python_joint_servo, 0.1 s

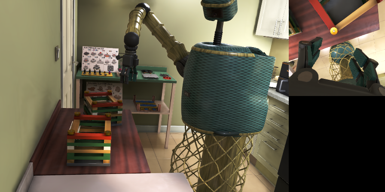R joints 152 47 42 136 121 67 116, 486 -186 282, 1 0 -100, -77 -64 -1, 80. Torso joints 674. Base. Camera 990 1165 626, -40 -87 -29, -92 39 9
arm.servo_j([2.653, 0.813, 0.730, 2.375, 2.105, 1.176, 2.027])
arm.gripper.move(0.080)
torso.move(0.674)
base.move(0.000, 0.000, 0.000)

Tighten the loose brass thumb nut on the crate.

arm.servo_j([2.667, 0.814, 0.740, 2.379, 2.129, 1.188, 2.027])
